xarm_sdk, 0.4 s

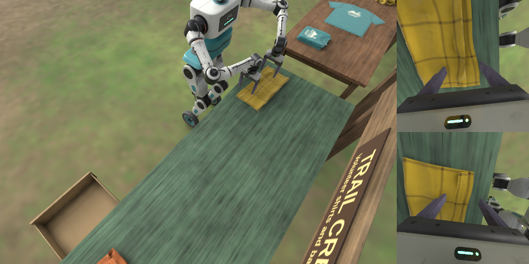R 432 -97 829, -2 0 -100, -100 5 2, 103. L 469 152 830, -1 0 -100, -100 5 1, 104. Base. Camera 813 -1131 1965, -31 40 -86, 77 64 2
right.set_servo_cartesian([431.9, -97.3, 829.2, 179.1, -0.2, -92.7])
right.set_gripper_position(683)
left.set_servo_cartesian([469.3, 152.1, 830.2, 179.7, -0.2, -92.7])
left.set_gripper_position(688)
base.move(0.0, 0.0, 0.0)

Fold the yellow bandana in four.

right.set_servo_cartesian([455.9, -107.9, 850.5, 179.5, -0.2, -93.3])
right.set_gripper_position(513)
left.set_servo_cartesian([491.6, 159.4, 851.4, 180.5, -0.2, -93.3])
left.set_gripper_position(507)
